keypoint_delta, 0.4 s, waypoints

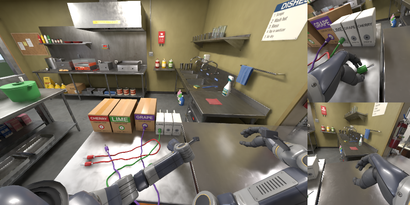R 405 365 323, -20 80 57, 64 -33 69, 30, tips 15 24 124, 23 69 126, 6 69 125, -10 40 66, -21 39 60. L 161 622 457, 28 94 22, 50 5 -87, 29, tips 15 -25 125, 24 -69 125, 7 -69 125, -10 -40 66, -21 -40 59. Base. Camera 639, 0 49 87, 100 0 0

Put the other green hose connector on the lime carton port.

R500501501504498503498501497t500500500i501500500m500500500l500500500 L500503500494499509505501489t500494500i500505500m499505500r500500500l500500500
